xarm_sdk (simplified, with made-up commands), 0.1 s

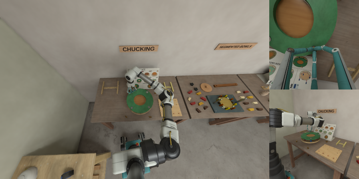R 610 -68 112, 0 0 -100, 41 91 0, 3, tips 0 -7 197, 7 2 197, -7 5 197. Base. Head -10 58. Camera 90 -17 1006, 52 -9 -85, -17 -98 0
arm.set_servo_cartesian([610.0, -67.6, 112.4, 179.7, -0.1, 155.7])
arm.set_gripper_position(16)
arm.move_thumb(0.0, -7.2, 196.6)
arm.move_index(7.4, 2.0, 197.1)
arm.move_middle(-7.4, 5.5, 197.4)
base.move(0.0, 0.0, 0.0)
head.move(-10.0, 58.0)

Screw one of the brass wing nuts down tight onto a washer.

arm.set_servo_cartesian([610.4, -69.4, 110.2, 179.7, -0.1, 156.7])
arm.set_gripper_position(0)
arm.move_thumb(0.0, -12.7, 196.6)
arm.move_index(6.9, 4.0, 195.1)
arm.move_middle(-7.4, 4.0, 195.4)
base.move(-0.1, 0.2, 0.0)
head.move(-9.9, 58.0)
